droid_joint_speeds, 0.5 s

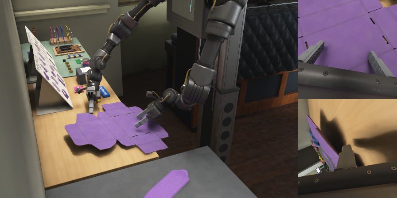R joints 44 22 -87 45 -16 25 128, 582 -126 813, 30 75 -59, -21 -55 -81, 0. L joints 28 14 -122 82 66 -52 35, 382 45 806, 77 -22 -60, -41 -89 -19, 107. Torso joints 929. Base. Camera 832 1291 1650, -33 -81 -48, -92 38 -1

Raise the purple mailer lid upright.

[-0.02, -0.45, 0.03, -0.59, 0.07, 0.23, -0.05, 1.00, -0.01, -0.01, 0.01, -0.05, -0.04, 0.02, 0.04, 0.02, 0.000, 0.000, 0.000, 0.000]
